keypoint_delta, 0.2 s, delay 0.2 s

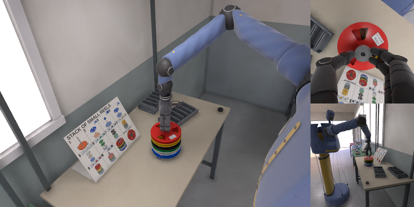R 23 845 971, 0 100 -1, -12 -1 -99, 41, tips 0 -32 176, 15 32 177, -15 30 178. Base. Camera 1040, -3 58 81, 100 4 0

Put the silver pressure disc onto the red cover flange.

R500510500498500485501501514t500512497i500490498m500491498
